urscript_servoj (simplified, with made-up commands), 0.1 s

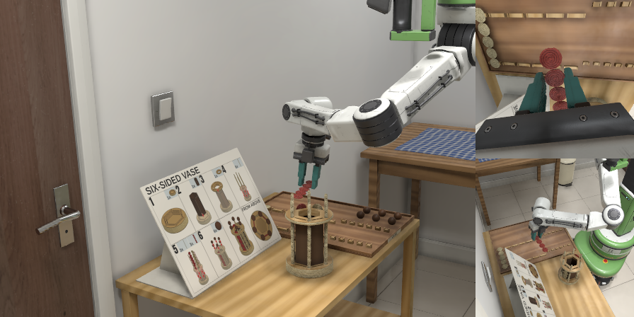R joints -74 66 101 108 -60 -81 -132, 733 87 159, 13 -1 -99, -99 -8 -13, 31. Torso joints 548. Base. Camera 29 1780 774, 47 -84 -28, -88 -48 -3
servoj([-1.2833, 1.1603, 1.7575, 1.8862, -1.0538, -1.4185, -2.3112])
rq_move(171)
set_torso([0.548])
set_base([0.000, 0.000, 0.0000])

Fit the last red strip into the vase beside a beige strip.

servoj([-1.3569, 1.2004, 1.6826, 1.9390, -1.1259, -1.5138, -2.4088])
rq_move(176)
